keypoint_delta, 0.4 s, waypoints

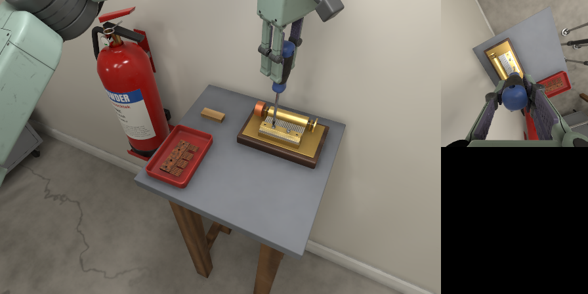R 91 319 440, 0 100 0, -80 0 -60, 32. Base. Camera 547, -4 78 62, 100 5 0

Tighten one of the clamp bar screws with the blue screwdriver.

R501500498455500512543500488
